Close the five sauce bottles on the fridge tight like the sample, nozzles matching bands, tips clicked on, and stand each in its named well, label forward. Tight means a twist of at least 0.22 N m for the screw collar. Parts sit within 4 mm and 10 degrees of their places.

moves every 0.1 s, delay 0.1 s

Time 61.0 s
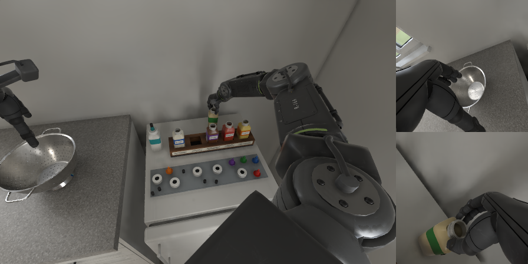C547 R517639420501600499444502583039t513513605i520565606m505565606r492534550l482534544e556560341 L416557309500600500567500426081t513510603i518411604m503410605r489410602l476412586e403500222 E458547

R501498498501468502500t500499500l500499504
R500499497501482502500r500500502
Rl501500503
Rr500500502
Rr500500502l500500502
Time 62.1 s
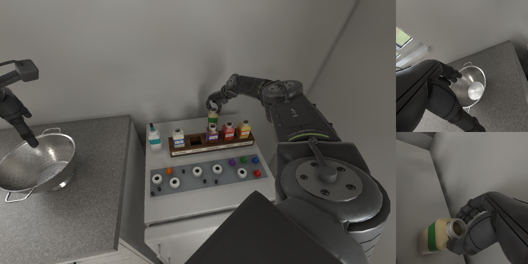C547 R518639420500600500422500563034t513516605i520562606m505562606r492534555l482533550e553566341 L416557309500600500567500426081t513510603i518411604m503410605r489410602l476412586e403500222 E458547

Rt499505500i500494500m500494500
Rt499505500i500494500m500494500
Rt500503499i500497499m500498499
Rt501510497i499495498m500495497r500500499l501500499
Rt502517495i499493497m500493496r500500497l501500498
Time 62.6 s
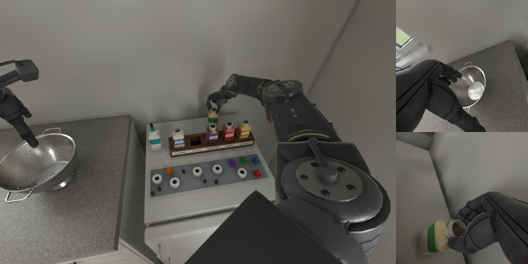C547 R518639420500600500423500564025t513519604i520557605m505556605r492534555l482533550e553566341 L416557309500600500567500426081t513510603i518411604m503410605r489410602l476412586e403500222 E458547

R499497498t502519495i499491498m500491497
R497488497501502500500l500500498
R492477496500505499500r500500498l500500498
R480466493500515499500r500500498
R467460488500524500500r500500498l501500498
R462467482500531500500
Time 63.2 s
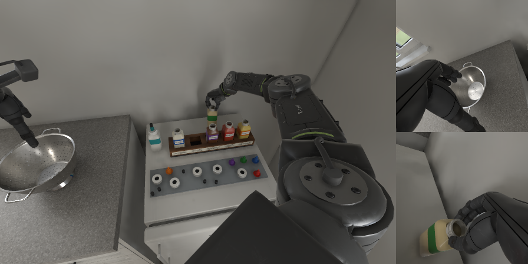C547 R514632419501600499430501571024t513520604i521557606m505556605r492534551l482533547e558557340 L416557309500600500567500426081t513510603i518411604m503410605r489410602l476412586e402500221 E458547

R463479478500533501500i498491497r500500498l500500498e498475502
R466490474500535501500
R470495471501538501500
R475497464501542500500
R480497455501547500500r499501499l500501499
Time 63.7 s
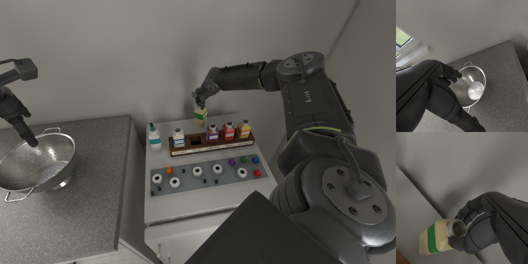C547 R499625409500600499474501596024t513520604i520557605m505556606r492533549l482533544e557549342 L416557309500600500567500426081t513510603i518411604m503410605r489410602l476412586e403500221 E458547

R486497448501549500500
R494497447501546500500e480496505 Le499501502
R500497453500537499500e483495504
R503498466500526499500r500501499l500501499e487496503
R504499478499516499500e491499502
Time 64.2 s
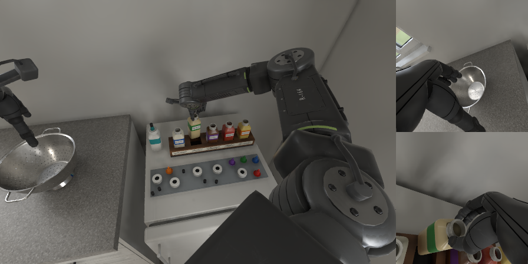C547 R495624391499600501533500595024t513520604i520557605m505556606r491534548l482534544e552548343 L416557309500600500567500426081t513510603i518411604m503410605r489410602l476412586e403500222 E458547

hold
hold
R500499497
hold
hold
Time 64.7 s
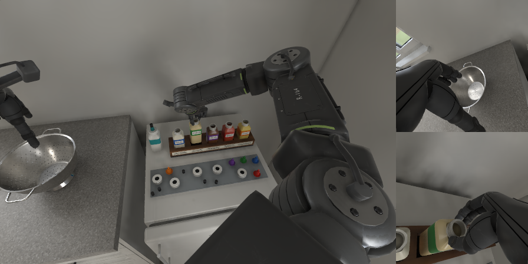C547 R495625386500600500545500589024t513520604i520557605m505556606r491535547l482535543e550548343 L416558309500600500567500426081t513510603i518411604m503410605r489410602l476412586e403500222 E458547

hold
hold
R501499498
hold
R501499498
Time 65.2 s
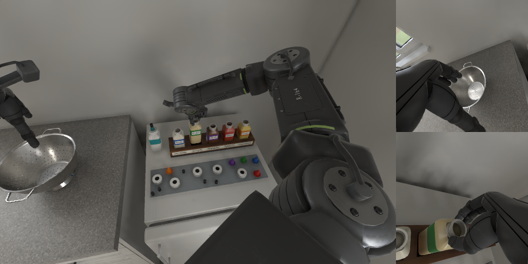C547 R495625386500600500545500589024t513520604i520557605m505556606r491535547l482535543e550548343 L416558309500600500567500426081t513510603i518411604m503410605r489410602l476412586e403500222 E458547

hold
hold
R500500499
R501502499
R501504499
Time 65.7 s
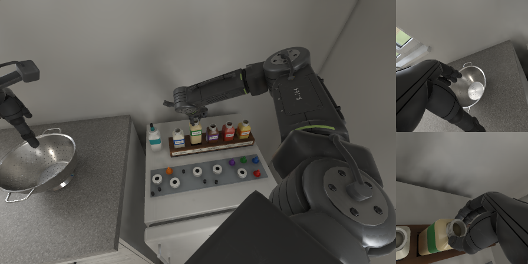C547 R496625386500600500545500589024t513520604i520557605m505556606r491535547l482535543e551548343 L416558309500600500567500426081t513510603i518411604m503410605r489410602l476412586e403500222 E458547

R501505499500501500500
R500509499
R500514499
R500519498
R500522498
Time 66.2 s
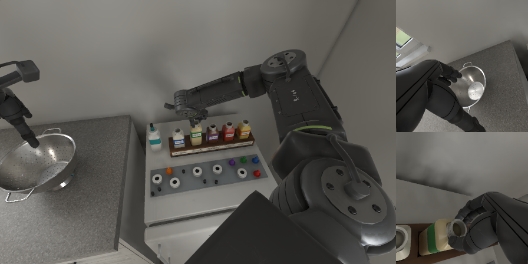C547 R496631386500600499546500589024t513520604i520557605m505556606r491535547l482535543e549551344 L416558309500600500567500426081t513510603i518411604m503410605r489410602l476412586e403500222 E458547

R500518498
R500512499
hold
R500500498
hold
